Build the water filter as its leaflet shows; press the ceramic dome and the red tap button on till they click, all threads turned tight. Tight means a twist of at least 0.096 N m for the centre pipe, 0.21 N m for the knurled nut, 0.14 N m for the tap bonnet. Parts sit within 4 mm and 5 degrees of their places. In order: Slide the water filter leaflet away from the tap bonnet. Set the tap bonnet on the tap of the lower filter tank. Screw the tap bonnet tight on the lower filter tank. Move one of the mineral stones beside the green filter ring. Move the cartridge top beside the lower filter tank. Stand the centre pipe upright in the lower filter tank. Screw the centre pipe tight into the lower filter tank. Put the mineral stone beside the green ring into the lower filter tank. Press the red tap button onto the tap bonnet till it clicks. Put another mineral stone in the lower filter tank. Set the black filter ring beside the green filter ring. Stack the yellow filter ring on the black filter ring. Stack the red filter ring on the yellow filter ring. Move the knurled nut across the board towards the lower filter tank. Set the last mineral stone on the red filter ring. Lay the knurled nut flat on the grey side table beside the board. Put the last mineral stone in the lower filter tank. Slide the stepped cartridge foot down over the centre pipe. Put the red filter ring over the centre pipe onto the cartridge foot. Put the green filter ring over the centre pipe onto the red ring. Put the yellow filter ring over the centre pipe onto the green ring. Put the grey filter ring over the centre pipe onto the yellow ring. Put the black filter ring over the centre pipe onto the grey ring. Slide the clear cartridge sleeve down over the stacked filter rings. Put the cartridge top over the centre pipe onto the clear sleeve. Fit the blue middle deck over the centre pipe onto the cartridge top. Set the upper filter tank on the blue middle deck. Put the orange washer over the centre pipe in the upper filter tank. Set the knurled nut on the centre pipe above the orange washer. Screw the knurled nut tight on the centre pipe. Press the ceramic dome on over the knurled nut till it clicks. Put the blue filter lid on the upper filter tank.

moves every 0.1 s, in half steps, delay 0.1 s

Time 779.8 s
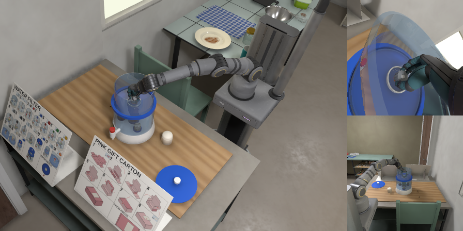C549 R478778507500600500439500579025t513520604i520557605m505557605e569724518

R500500500500494500500t500499500i500501500m500501500
R500500500500472500500t500498500i500502500m500502500
R500498500500444500500t500498500i500502500m500503500
R500498500500410500500t500495500i500505500m500506500
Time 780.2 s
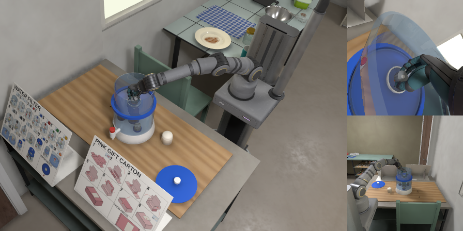C549 R478778507500600500433500574029t513517605i521559605m505559605e570722519

R500498500500382500500i500506500m501506500
R502500500498366500500
R502500500498358500500i499502500
R502498498498354500500
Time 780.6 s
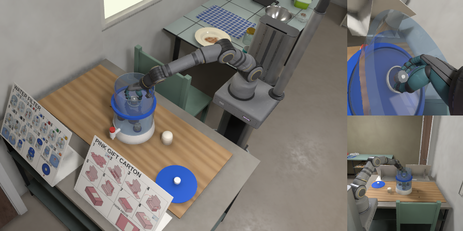C549 R478778507501600500403501523039t513513605i521565605m505565605e575709526

R500496498498354502500
R498492498498352502500t499499500
R496488500496356502500
R494488503494372503500t499498500i501501500
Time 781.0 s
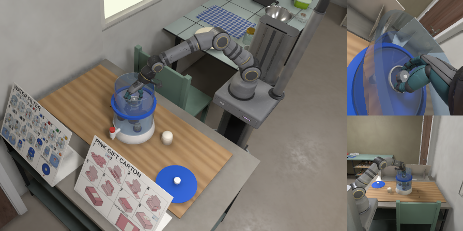C549 R479779507502600503415503448038t513514605i519564605m506565605e570708546

R496490504492396501500i501502500
R499494506494432501500
R500498504496462500500
hold
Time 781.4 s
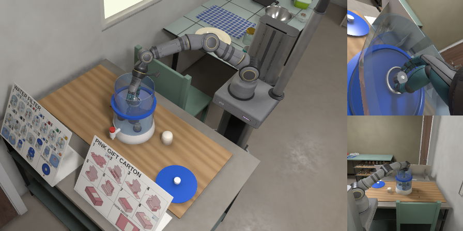C549 R479778507500600501451501413040t513513605i520566605m506565605e562721556

hold
hold
hold
Rt500503500i500497500m500497500
Rt500505500i500495500m500495500
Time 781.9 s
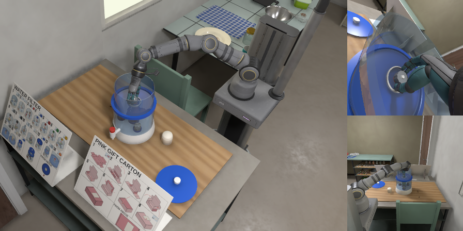C549 R479778507500600500457500410040t513513605i520566605m506565605e561724556

Rt500505500i500495500
Rt500505500i500495500m500495500
Rt500505500i500495500m500495500
Rt500499500i500495500m500495500
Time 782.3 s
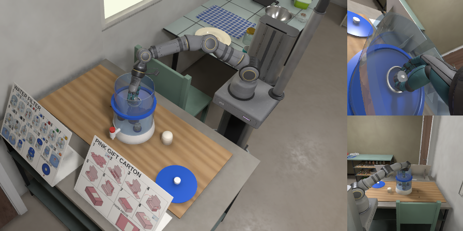C549 R479778507500600500457500410029t513518605i520560605m506559605e561724556

Rt500499500i500495500m499500500
Rt500505499i499499500m500499500
Rt501513497i499497499m500496498
Rt501515497i499496499m500495498
R500500498500506500500t501512497
R500498498500528500500t501512497i499494498m500494498e513474511
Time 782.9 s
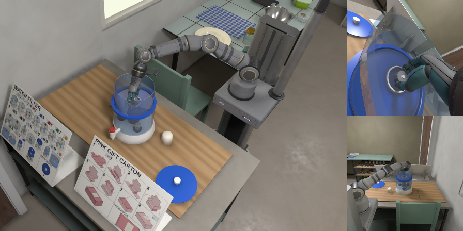C549 R479778507500600500457500410025t512520604i520558606m505558605e561724556

R498498498500558500500
R500500498502592500500
R500502498502620500500
R500502500502636500500
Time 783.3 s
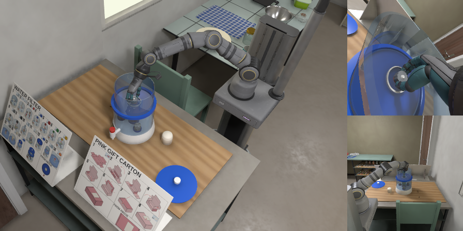C549 R478778507501600501431501427025t512519604i520557605m506557605e564717557

R500502502500644502500t503515497
R498500502498646502500t504517496i499494499m499493498
R498498502500648504500t504517496i499493499
R496496502500648504500m500492498
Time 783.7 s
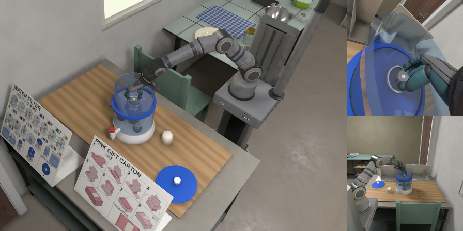C549 R479778507502600500400502494025t512520604i520558605m505558605e573706539

R498496500504646504500i499492498
R498498500504630504500
R500498498504606504500
R502498498504568502500
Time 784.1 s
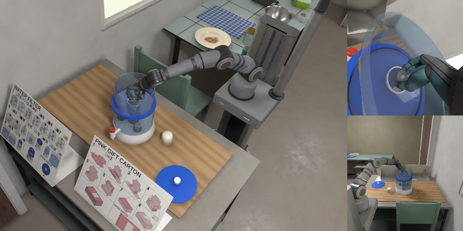C549 R478778508501600499423501563025t513519604i520556605m505557605e573714521

R502500500502538500500
hold
R500500500
hold
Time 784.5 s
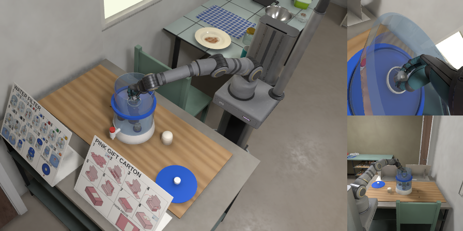C549 R478778508500600500439500579025t512519604i520557605m505557605e569724518

hold
hold
R500498500500498500500t502513497i499495499m500495498
R500498500500496500500t501505499i500498499m500498499
Rt500499500i500501500m500501500
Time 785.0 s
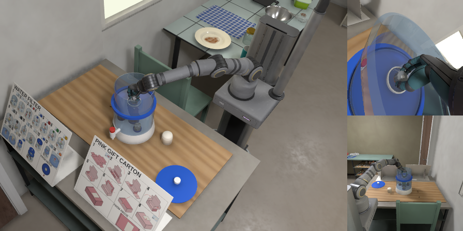C549 R478778507500600500439500579025t512519604i520557605m505557605e569725518

R500500500500494500500t500499500i500501500m500501500
R500500500500476500500t500498500i500502500m500502500
R500500500500452500500t500498500i500502500m500502500
R500498500500422500500t500495500i500506500m500506500e534416536
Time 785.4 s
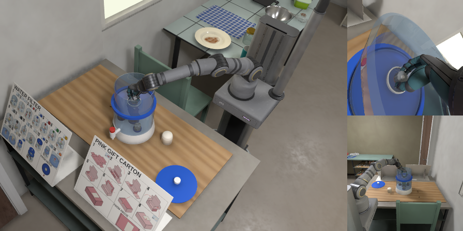C549 R478778507500600500436500577029t512517605i521558605m505559605e570723518

R500500500500398500500i500506500m500506500
R502500500498382500500
R504500498498374500500t501499500
R502498498498372500500i499501500
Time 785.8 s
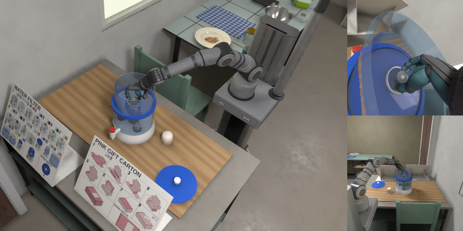C549 R478778508501600500408501539039t512513605i521564605m506565605e574710525

R502498498498370502500
R498496498498370502500
R498494498496374502500
R496490500496388502500t499499500
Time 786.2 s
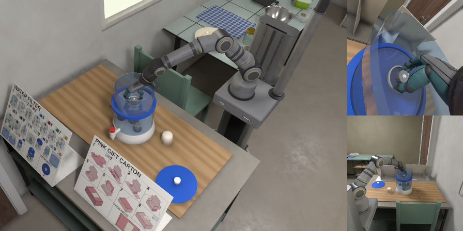C549 R479779507502600501404502471039t513514604i520565605m506565605e572706542

R496490502494408503500
R496492504494440503500
hold
R500498502498486500500
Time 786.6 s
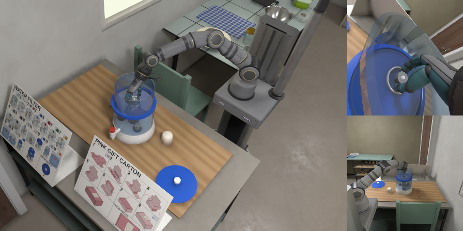C549 R478778507500600501432500427039t513513604i520565605m505565605e566715555

R500500500
hold
hold
Rt500503500i500498500m500497500
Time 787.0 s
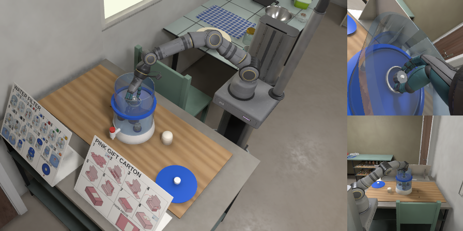C549 R478778507500600500437500423040t512513604i520565605m505565605e565717557

Rt500505500i500495500m500495500
Rt500505500m500495500
Rt500505500i500496500m500495500
Rt500504500i500496500m500495500
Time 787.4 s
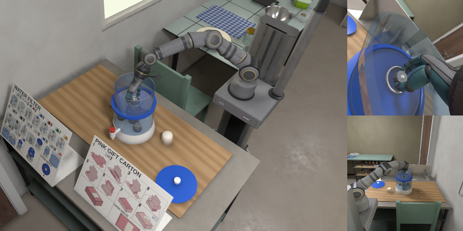C549 R478778507500600500437500423031t513517605i520561605m505561605e565717557

Rt500499500i500496500m500495500
Ri500496500m500499500
Ri500496500m500501500
Rt500505499i500499500m500498499
Rt501511498i500497499m500494498
R500500500500504500500t501511498
R500500500500524500500t501511498i499495498
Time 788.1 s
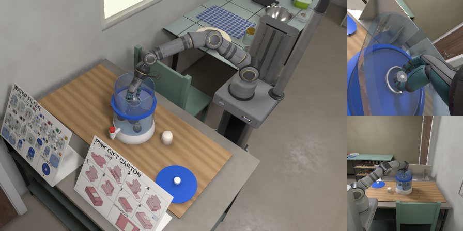C549 R478778507500600500437500423027t513518604i520557605m506557605e565717557

R502500498502552500500t501511498m499494498
R502502498502582500500i499495499
R502502500502606500500t501512498
R500502502500620500500t502513497
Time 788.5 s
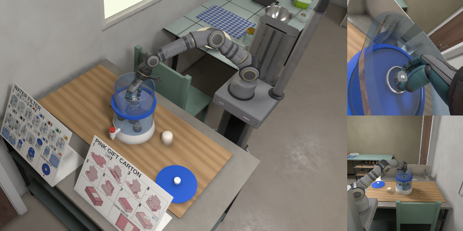C549 R478778507500600500422501437025t512518604i520556605m505557605e568712553

R500500502500626500500t503514497i499494499m500493498e544474374
R500500502500630502500t504515496i499493498m500491497
R500498502502630504500i499492498
R500498502502632504500
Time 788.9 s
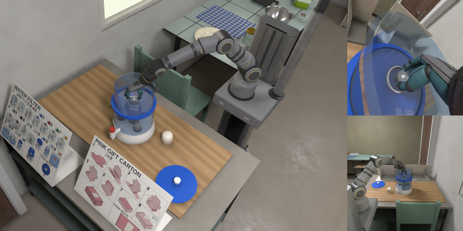C549 R479778507502600499400502497025t512520604i520557605m505557605e574706535

R500498500502628504500t502514497
R500498500502614502500
R502498500504592502500
R502498498502560502500
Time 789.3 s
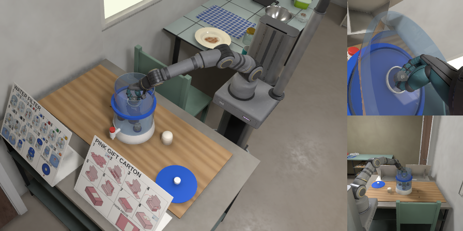C549 R478778508500600499420501560025t513519604i520556605m505556605e573715521

hold
hold
R502500500500504500500
hold
